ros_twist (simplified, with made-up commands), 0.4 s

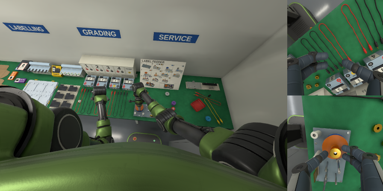R 410 78 90, 1 1 -100, 99 17 1, 32, tips 0 -25 146, 12 24 146, -12 24 147. L 425 380 168, 0 0 -100, 65 76 0, 28, tips 0 23 129, 12 -22 131, -12 -22 130. Base. Camera 94 8 1010, 42 4 -91, 10 -100 0

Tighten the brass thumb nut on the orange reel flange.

right_twist: {linear: {x: 0.002, y: -0.001, z: 0.002}, angular: {x: -0.01, y: 0.00, z: 2.11}}
right_gripper: {position: 0.032}
right_thumb: {thumb_x: 0.000, thumb_y: 0.000, thumb_z: 0.000}
right_index: {index_x: 0.000, index_y: 0.000, index_z: 0.000}
right_middle: {middle_x: 0.000, middle_y: 0.000, middle_z: 0.000}
left_twist: {linear: {x: 0.000, y: 0.000, z: 0.000}, angular: {x: 0.00, y: 0.00, z: 0.00}}
left_gripper: {position: 0.028}
left_thumb: {thumb_x: 0.000, thumb_y: 0.000, thumb_z: 0.000}
left_index: {index_x: 0.000, index_y: 0.000, index_z: 0.000}
left_middle: {middle_x: 0.000, middle_y: 0.000, middle_z: 0.000}
cmd_vel: {linear: {x: 0.000, y: 0.000}, angular: {z: 0.000}}
